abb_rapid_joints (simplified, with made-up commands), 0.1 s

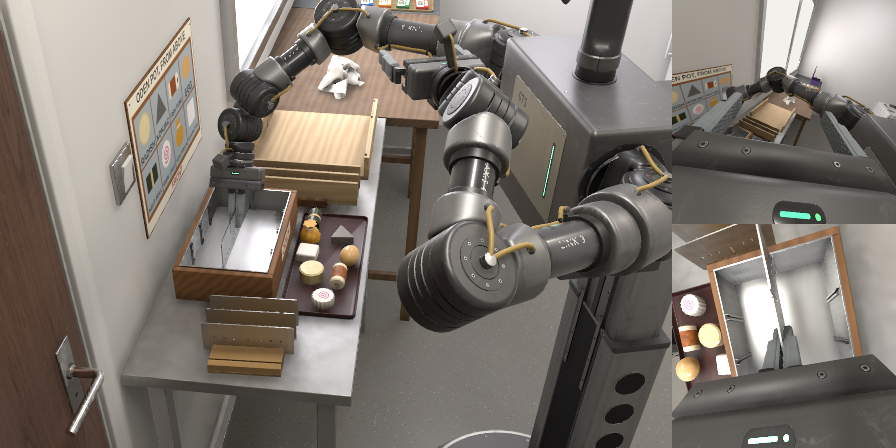R joints 94 40 -127 73 -33 28 -120, 629 -318 117, 13 46 -88, 96 -27 0, 2. L joints 99 31 -56 143 -37 -17 -52, 322 -52 596, 9 -99 -7, -100 -9 -2, 110. Torso joints 848. Base. Camera 633 1022 1068, -13 -80 -58, -99 16 1
T_ROB_R: MoveAbsJ [93.8,40.4,-126.7,73.1,-32.9,28.5,-120.2], v10, fine, tool0;
T_ROB_R: g_MoveTo 1.8;
T_ROB_L: MoveAbsJ [98.8,30.7,-56.1,143.4,-36.6,-17.3,-52.4], v10, fine, tool0;
T_ROB_L: g_MoveTo 110.0;
Set_torso [847.6];
Set_base [0.0,0.0,0.0];

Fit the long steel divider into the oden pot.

T_ROB_R: MoveAbsJ [92.0,39.4,-125.9,72.0,-33.8,26.9,-120.9], v100, fine, tool0;
T_ROB_R: g_MoveTo 0.0;
T_ROB_L: MoveAbsJ [98.8,30.6,-56.1,143.5,-36.6,-17.4,-52.3], v10, fine, tool0;
Set_base [0.1,0.0,0.0];
